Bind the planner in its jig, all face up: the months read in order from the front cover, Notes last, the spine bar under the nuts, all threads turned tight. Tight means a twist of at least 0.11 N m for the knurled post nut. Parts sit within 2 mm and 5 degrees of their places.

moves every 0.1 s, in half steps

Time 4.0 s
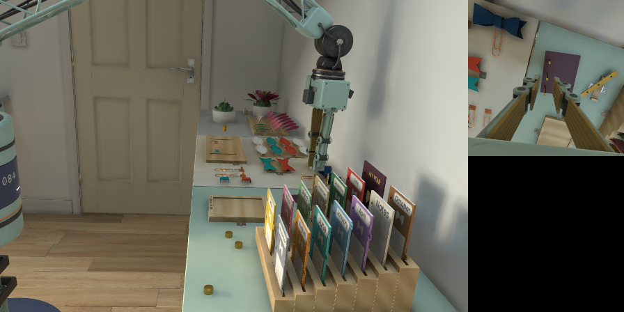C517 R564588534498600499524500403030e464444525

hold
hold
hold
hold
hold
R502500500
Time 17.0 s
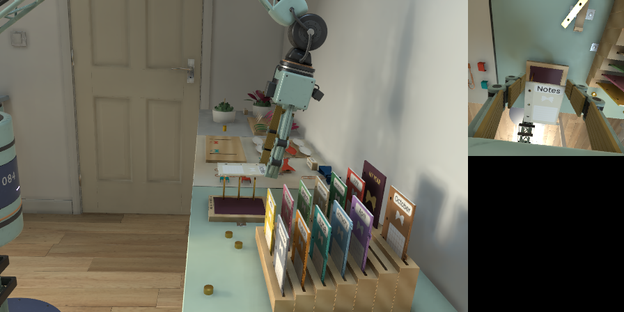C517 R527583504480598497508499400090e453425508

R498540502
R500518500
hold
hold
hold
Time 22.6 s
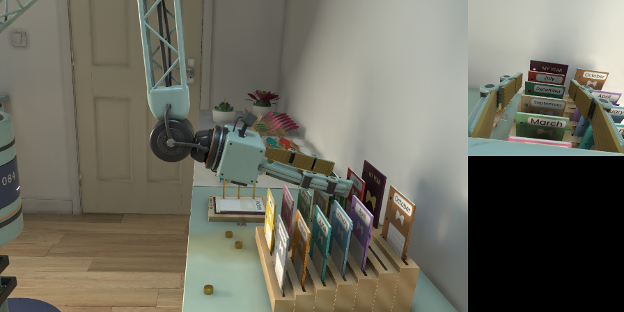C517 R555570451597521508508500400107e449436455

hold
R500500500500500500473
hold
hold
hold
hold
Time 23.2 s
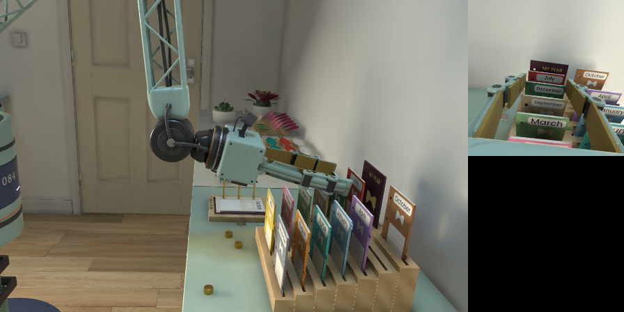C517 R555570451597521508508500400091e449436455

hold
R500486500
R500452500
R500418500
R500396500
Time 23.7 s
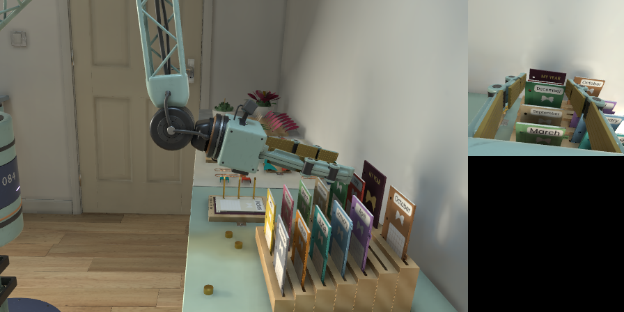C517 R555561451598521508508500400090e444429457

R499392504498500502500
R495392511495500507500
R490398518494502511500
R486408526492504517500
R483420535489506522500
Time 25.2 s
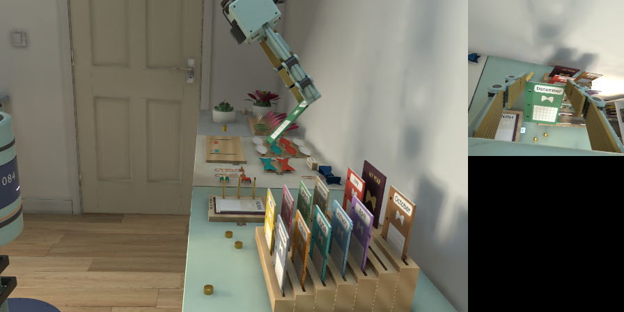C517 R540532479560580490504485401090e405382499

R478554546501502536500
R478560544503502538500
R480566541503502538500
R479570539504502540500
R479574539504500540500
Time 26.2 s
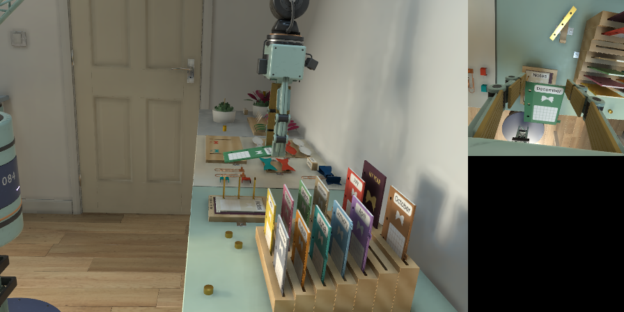C517 R528569501495600495508495400090e440410507

R485588524506502529500
R490582516505502518500
R495562507503500508500
R498546502
R500526500
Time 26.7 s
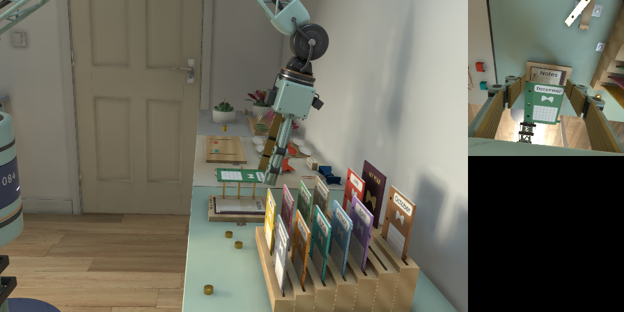C517 R526587505479598498508500400090e454428508

hold
hold
hold
R500508500
R500518500
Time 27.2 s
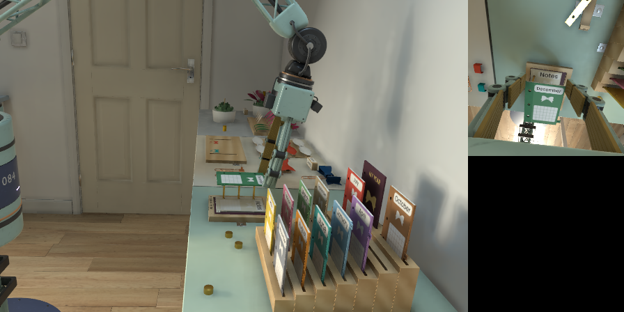C517 R526589505480598498508500400090e455428508

R500532500
R500542500
R500552500
R500554500
R500548500
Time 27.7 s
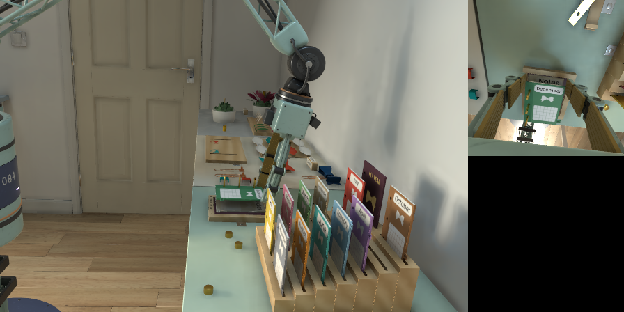C517 R526600505479598498508500400090e459435508

R500536500
R500518500
hold
hold
hold
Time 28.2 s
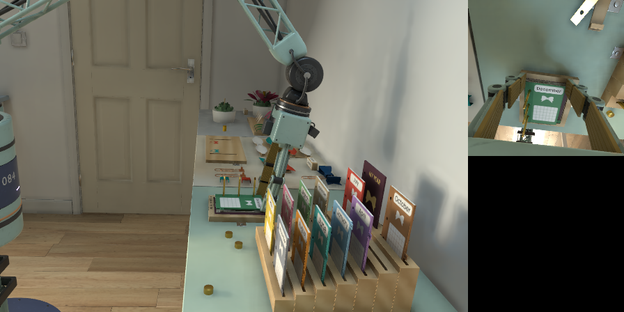C517 R526605505480598498508500400090e461438508

R500500500500500500513
hold
hold
hold
hold
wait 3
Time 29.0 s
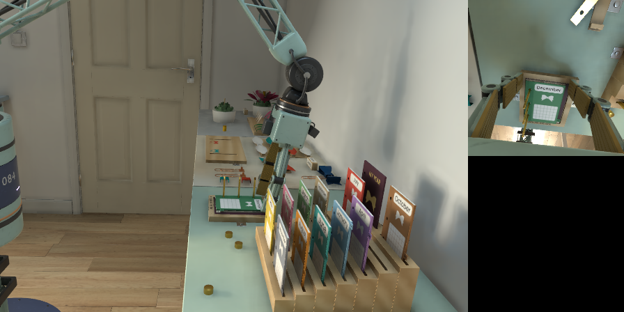C517 R526605505480598498508500400104e461438508

R500464500500500500503
R500428500
R499398496500500498500
R500396488497498494500
R498402470496496484500
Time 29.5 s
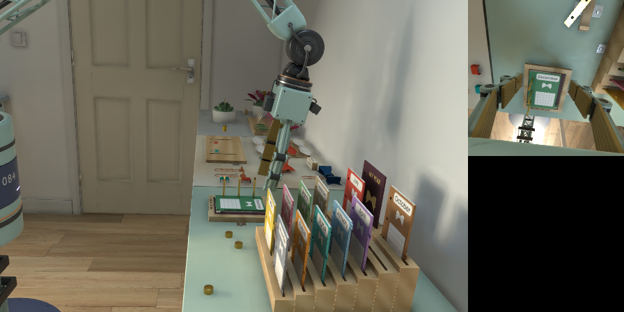C517 R526588503482598498509499400107e453426508

R495412452492496475500
R493432438491494469500
R495446434491492465500
R492454432493492463500
R492456430493492463500
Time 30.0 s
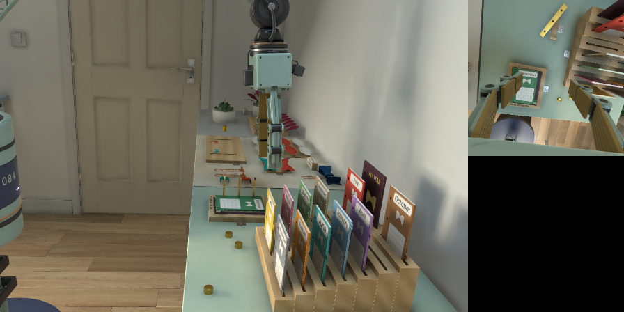C517 R525570488512599491513490401107e432402502

R491460426493492463500
R493466426495492462500
R493470424497494462500
R493474420499494462500
R493482420501494464500
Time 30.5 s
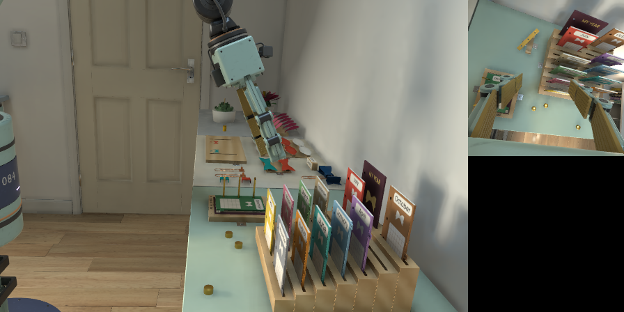C517 R522561469545589489514481403107e417391491

R492488418503494463500
R494490416505496463500
R492498414507498463500
R492508414509498462500
R492514414511498462500
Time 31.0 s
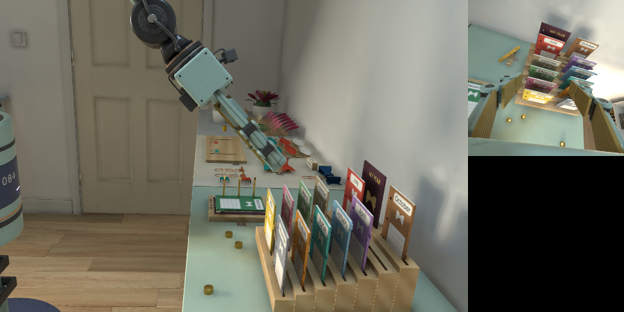C517 R520560447572569496512482402107e414394471

R494520418513498462500
R494526418515498464500
R493534420517498463500
R491536424517500461500
R494540430515500462500
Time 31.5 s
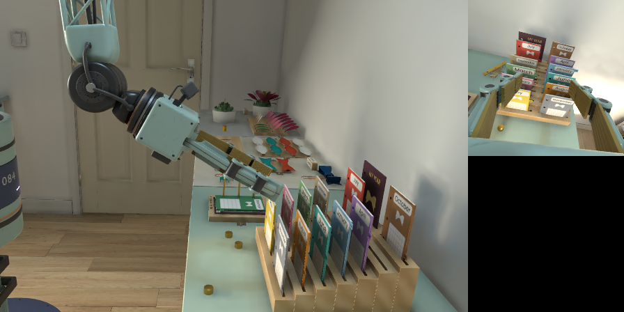C517 R518566427590543504509492401107e421414439

R497544434515500464500
R506550447512500470500
R521558461509500477500
R530550482504500485500
R527538492
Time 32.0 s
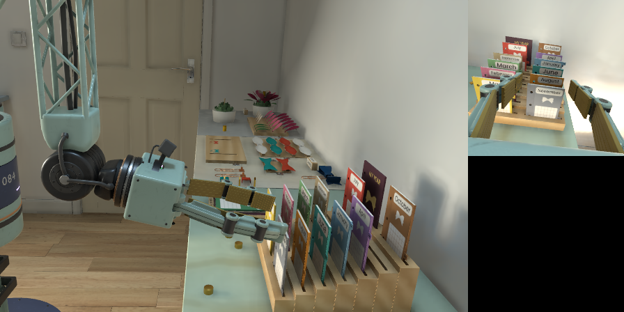C517 R521578416597522509509500400107e429442417

R516518500500502498500
R508510499
hold
hold
hold
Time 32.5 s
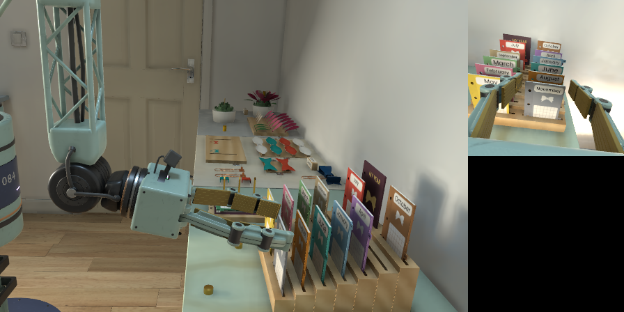C517 R523581416597521508508500400107e431446417

hold
R500500500500500500473
hold
hold
hold
hold
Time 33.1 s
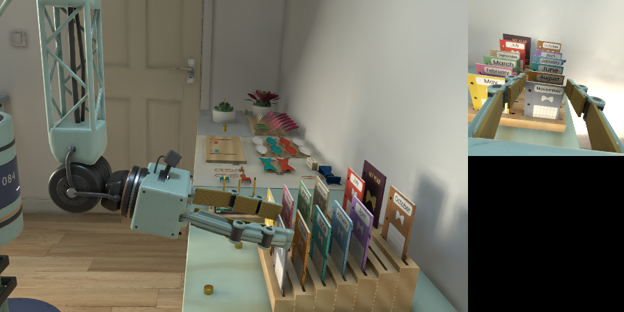C517 R523581416597521508508500400091e431446417

hold
R500488500
R500456500
R500420502
R501398506497500505500
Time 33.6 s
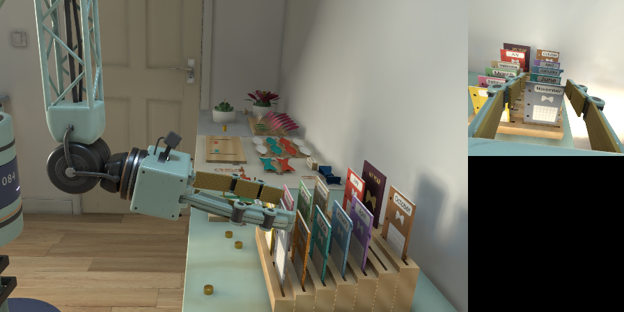C517 R523569416598521508508500400090e428438420

R502394514495500507500
R501398524494502511500
R502406530492502513500
R502414540488504518500
R503422546487504520500
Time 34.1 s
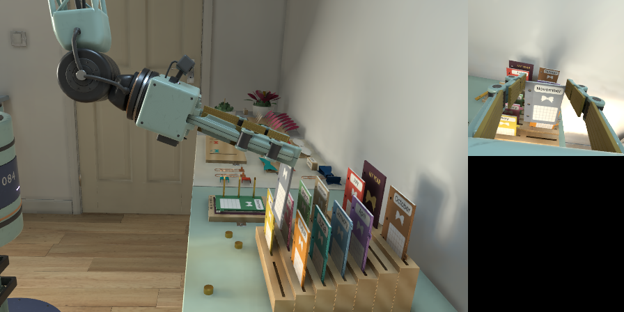C517 R523545423594533504506493400090e414408440

R502430558485504524500
R504438568484506529500
R505448578482506533500
R504458584483506535500
R503470591485506538500
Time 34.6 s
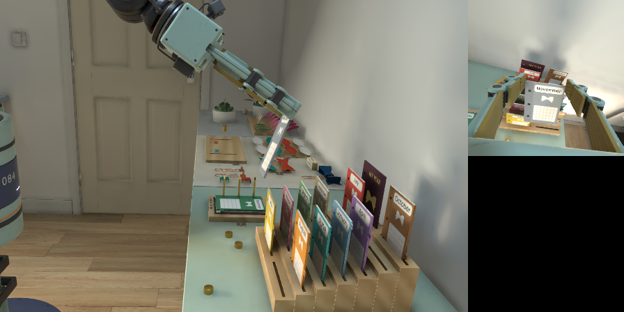C517 R524531443583556494506481402090e400384471

R503484592490506540500
R505500590494506539500
R504514584496504539500
R503524576497504537500
R501530564499504533500
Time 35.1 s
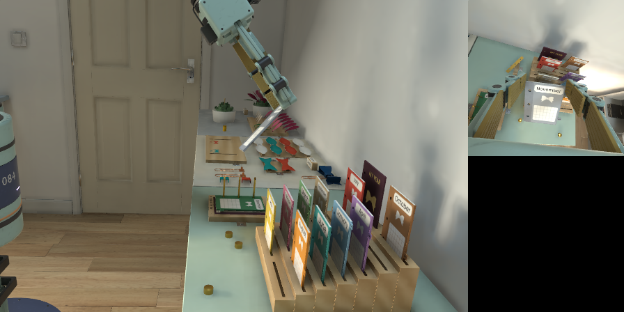C517 R525532464559580486508478403090e396378493

R501536561502504530500
R501548564505504532500
R502554568505504534500
R504564568505504538500
R501568564505504538500
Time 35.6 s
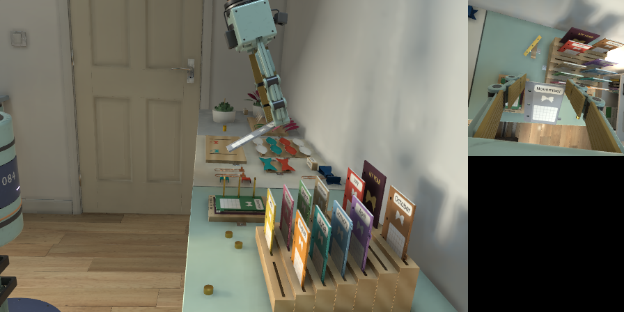C517 R525544480534593486509482402090e410385501

R503574562507504537500
R503578560507504537500
R502582558509504537500
R502586556509504537500
R502590554511504535500
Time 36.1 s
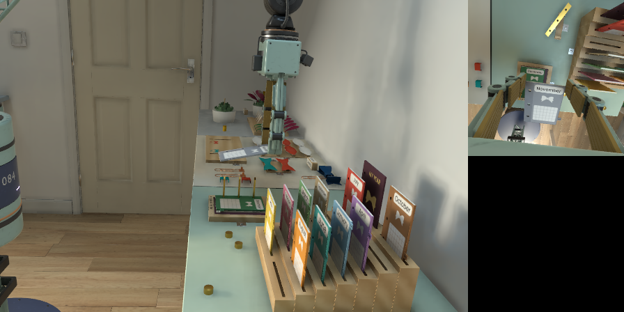C517 R526566497496600493509493401090e435405506

R501594552511504533500
R499588538510502525500
R501578522506502515500
R499560508
R500544502
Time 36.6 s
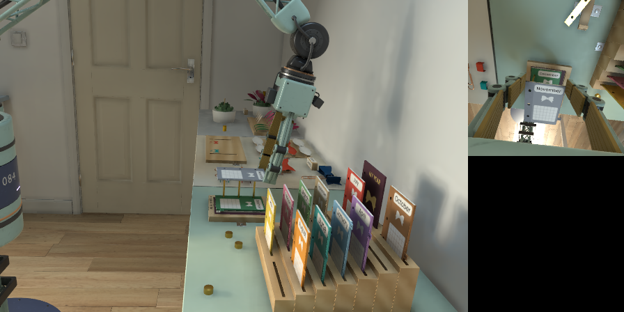C517 R526587505479598498508500400090e454427508

R498524500
hold
R500500500500500500500
hold
hold
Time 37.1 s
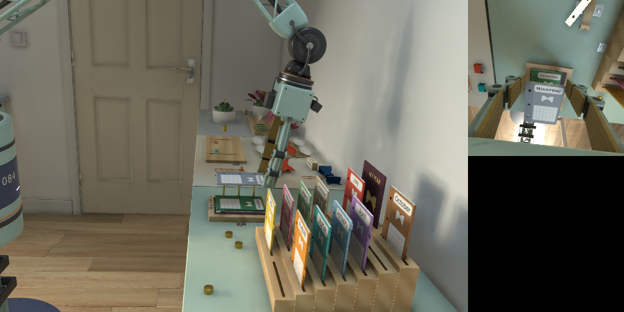C517 R526589505480598498508500400090e455428508

R500508500
R502518500
R500532500
R500542500
R500552500
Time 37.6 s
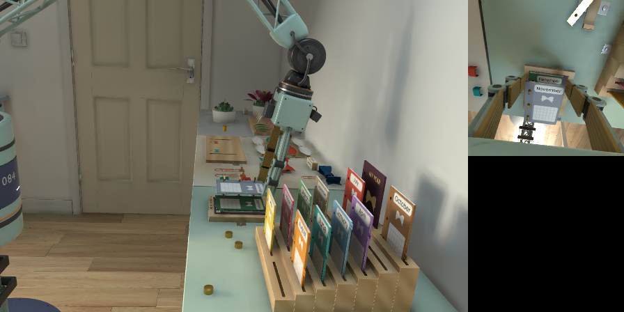C517 R526596505479598498508500400090e457432508

R500554500
R500546500
R500532500
R500516500
hold
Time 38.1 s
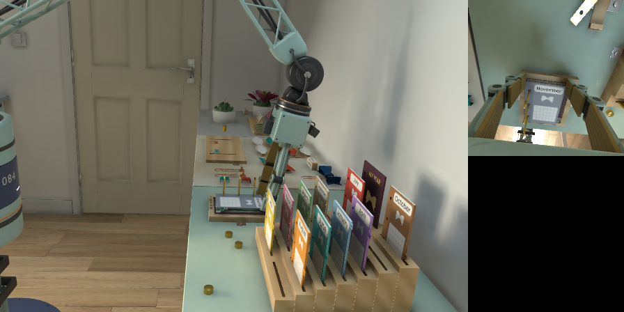C517 R526605505480598498508500400090e461438508

hold
hold
R500500500500500500513
hold
hold
hold
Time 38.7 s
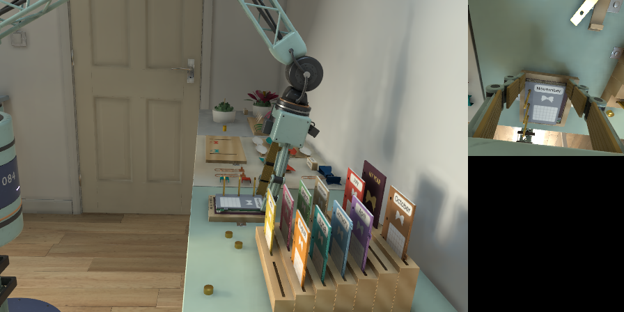C517 R526605505480598498508500400101e461438508

hold
hold
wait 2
R500464500
R500426498500500500503
R501396494499500496500
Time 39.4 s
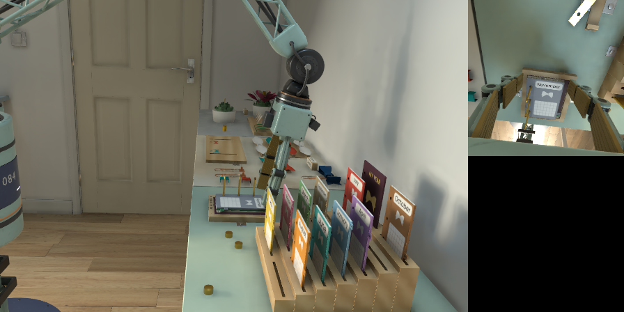C517 R526598505480598498508500400104e458433508

R508394485497500492500
R517406465495500482500
R529426445492500471500
R533446433491500465500
R536454430491500463500
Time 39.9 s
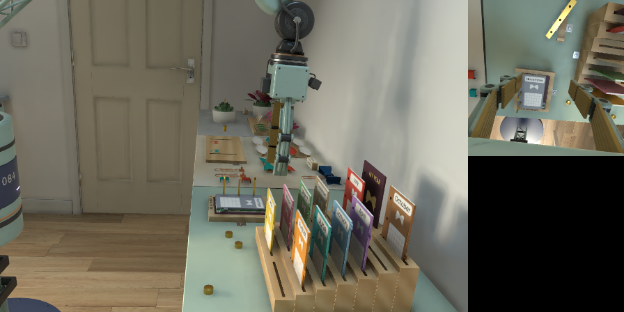C517 R531576494500600493507493400107e443414504

R538460430492500461500
R538462426492500459500
R536460426494498458500
R538460424494498458500
R539462422496500458500
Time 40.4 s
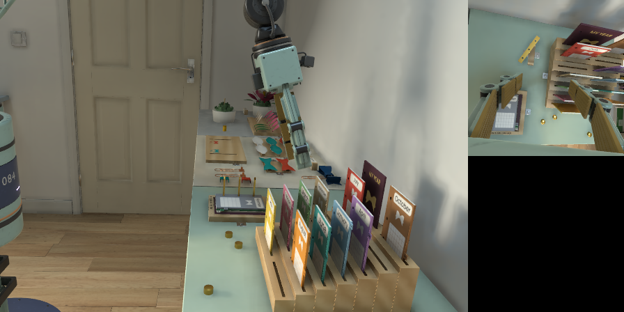C517 R541566475534593488504486401107e431402496

R540464426498500460500
R532472443499498468500
R522480458501498476500
R517486465501500482500
R517484463502500484500
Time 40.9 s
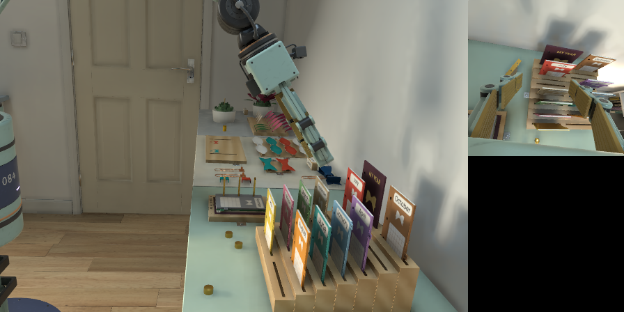C517 R547560463556582488501485401107e427399488

R516486467502498486500
R522480456503498479500
R533474437504498469500
R537470422506496461500
R539470420508494458500
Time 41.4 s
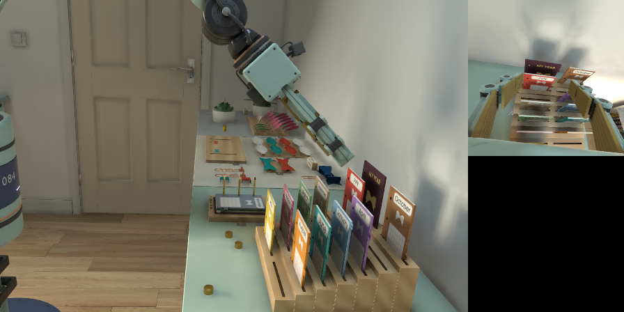C517 R555553448573568492500488401107e426401477

R539472422510494458500
R540474424510494458500
R538476424510494458500
R534478426510492458500
R535492434508490460500
